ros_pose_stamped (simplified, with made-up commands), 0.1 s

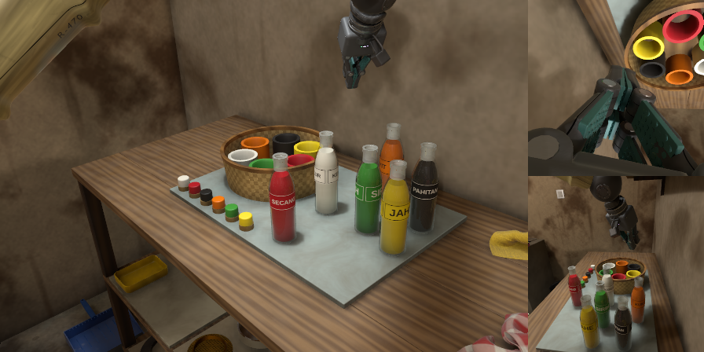R 997 -146 299, 36 45 -82, -78 63 0, 0. Camera 142 -732 581, 62 64 -45, 69 -72 -6
pose: {position: {x: 0.9974, y: -0.1456, z: 0.2994}, orientation: {x: -0.411, y: 0.860, z: 0.130, w: 0.273}}
gripper: {position: 0.0000}

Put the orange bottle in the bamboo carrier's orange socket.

pose: {position: {x: 0.9984, y: -0.1557, z: 0.2940}, orientation: {x: -0.404, y: 0.863, z: 0.127, w: 0.275}}
gripper: {position: 0.0400}
